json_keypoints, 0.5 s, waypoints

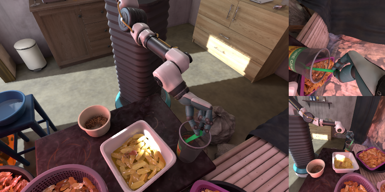R 663 -489 222, 53 -57 -63, 73 68 0, 0, tips 12 39 124, 24 49 125, 6 51 126, -10 43 56, -22 42 51. Camera 696 -821 701, -43 52 -73, 78 63 -1
{"arm": {"points": [599.7, -421.2, 298.5, 655.5, -495.9, 222.3, 670.2, -482.3, 222.4], "thumb": [12.3, 38.7, 123.6], "index": [23.6, 48.6, 125.1], "middle": [6.0, 51.2, 126.0], "ring": [-10.4, 43.1, 55.7], "little": [-21.9, 41.8, 50.6]}}

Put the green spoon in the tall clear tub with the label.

{"arm": {"points": [600.2, -421.6, 254.5, 655.8, -496.4, 178.3, 670.9, -482.5, 178.3], "thumb": [16.2, 62.6, 113.6], "index": [20.3, 38.3, 120.5], "middle": [5.0, 36.2, 117.0], "ring": [-10.6, 43.4, 55.6], "little": [-21.4, 41.8, 50.5]}}
